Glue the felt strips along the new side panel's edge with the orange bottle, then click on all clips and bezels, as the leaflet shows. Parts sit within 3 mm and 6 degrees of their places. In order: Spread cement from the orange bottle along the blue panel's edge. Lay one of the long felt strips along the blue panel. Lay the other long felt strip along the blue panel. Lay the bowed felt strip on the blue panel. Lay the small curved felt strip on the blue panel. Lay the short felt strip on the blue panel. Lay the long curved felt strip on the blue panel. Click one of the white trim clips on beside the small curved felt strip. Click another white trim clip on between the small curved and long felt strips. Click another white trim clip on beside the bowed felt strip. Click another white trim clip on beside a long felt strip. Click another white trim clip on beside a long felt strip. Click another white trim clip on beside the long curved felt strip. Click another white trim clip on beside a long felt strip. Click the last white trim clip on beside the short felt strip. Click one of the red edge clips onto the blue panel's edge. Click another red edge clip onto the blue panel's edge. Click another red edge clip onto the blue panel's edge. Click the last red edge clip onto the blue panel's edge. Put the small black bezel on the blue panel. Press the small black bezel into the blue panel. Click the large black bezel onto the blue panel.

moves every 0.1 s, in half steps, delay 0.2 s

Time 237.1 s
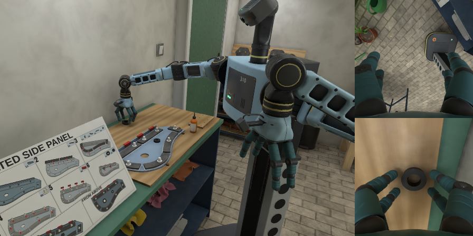C523 R434645588500600500412500547051t519466631i519534631m481534631r481466631e509573592 L556579376500600500471500596111t519566631i519434631m481434631r481566631e624558372

Rt500505500i500494500m500495500r500505500
Rt500505500m500495500r500506500
Rt500505500i500494500m500494500r500506500
Rt500505500i500497500m500494500r500502500
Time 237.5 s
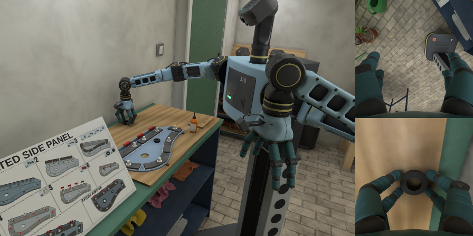C523 R434648588500600500412500547038t519473631i519528631m481528631r481472631e509573592 L556579376500600500471500596111t519566631i519434631m481434631r481566631e624558372

Rt500504501i500499500m500494500r500500499
R502500500t500501500i500496499m500497499r500504499
Rt500503499i500491498m500493498r500510498
Rt500507497i500486496m500488496r500515496
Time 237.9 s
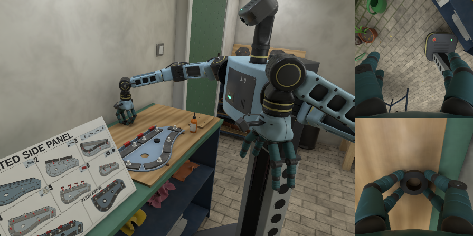C523 R434648588500600500412500547031t519477631i519525632m481523632r481474632e509573592 L556579376500600500471500596111t519566631i519434631m481434631r481566631e624558372

Rt500508497i500485495m500486495r500516495
R502496500r500514496
R502488500
R504470498i500487496
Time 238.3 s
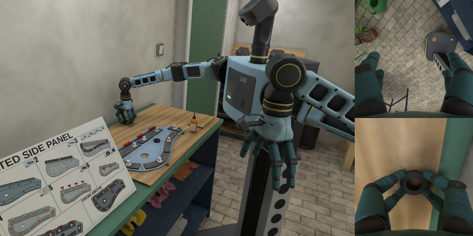C523 R434648588500600500412500547028t519479630i519523631m481522631r481477631e509573591 L556579376500600500471500596111t519566631i519434631m481434631r481566631e624558372

R506454492m500488496
R517450462
R532456427
R546470395
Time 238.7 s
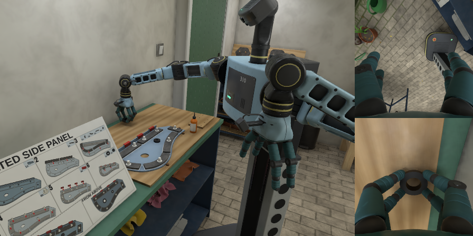C523 R435643587499600500412499547027t519478630i519522631m481522631r481477631e510572593 L556579376500600500471500596111t519566631i519434631m481434631r481566631e624558372

R555482377e510490512
R559490365e500494502
R561494357
R563496353
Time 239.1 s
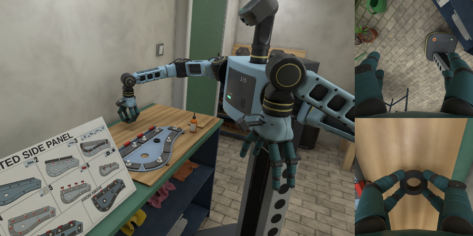C523 R442638569499600501412499547027t519478630i519522631m481522631r481477631e513569597 L556579376500600500471500596111t519566631i519434631m481434631r481566631e624558372

R565496350
R567498350
R565500352
R563502359
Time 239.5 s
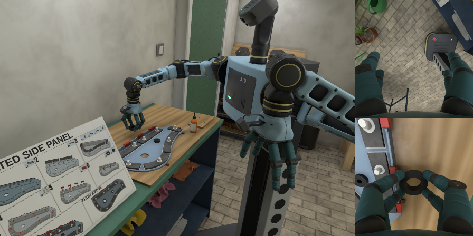C523 R453637544499600501412499547027t519478630i519522631m481522631r481477631e511570595 L556579376500600500471500596111t519566631i519434631m481434631r481566631e624559372

R559504365
R559506365
R557508369
R548510393
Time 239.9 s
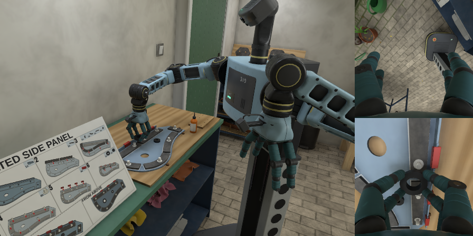C523 R463637519499600501412499547027t519478630i519522631m481522631r481477631e504575585 L556579376500600500471500596111t519566631i519434631m481434631r481566631e624559372

R534510425
R519506462
hold
hold
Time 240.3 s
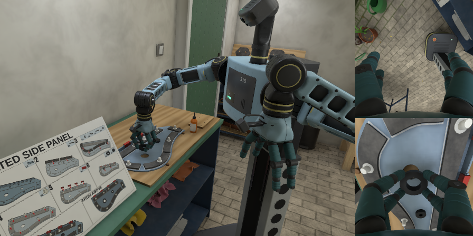C523 R471639501499600501412499547027t519478630i519522631m481522631r481477631e498579573 L556579376500600500471500596111t519566631i519434631m481434631r481566631e624559372

R502500502
hold
R500502502
R500516502
R500530504500500498500
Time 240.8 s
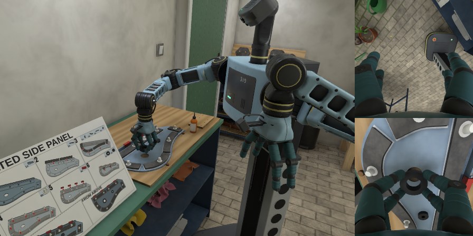C523 R472639500499600500412500547027t519478630i519522631m481522631r481477631e498580572 L556579376500600500471500596111t519566631i519434631m481434631r481566631e624559372

R500536504
R500532504t499506498i501491497m501491497r501510497
R500522502t500502499i500497499m500497499r500504499
Rt500499500i500501500m500501500r500499500
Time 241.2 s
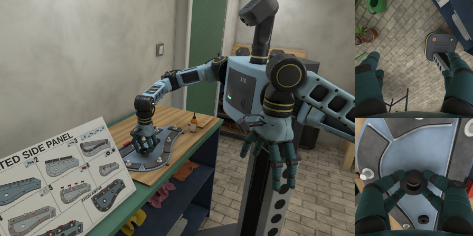C523 R471644500501600500412500547027t519478630i519522631m481522631r481477631e498581571 L556579376500600500471500596111t519566631i519434631m481434631r481566631e624559372

Rt500497500i500503500m500503500r500497500
R502494502t500495500i500504500m500505500r500495500
R504480502498498498500t500493501i500506500m500507500r500494500
R506466498496500494500
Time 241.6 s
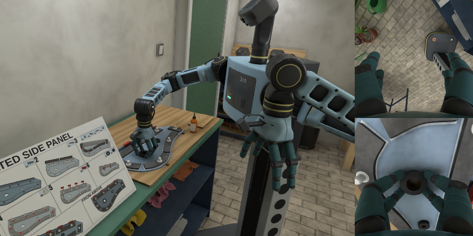C523 R471647500501600500412500547031t519477630i519525631m481524631r481475631e498582571 L556579376500600500471500596111t519566631i519434631m481434631r481566631e624559372

R518466492490500482500i500503500m500503500r500498500
R528476487483500470500t499499500i500501500
R530492487483500468500
R524504489485500472500
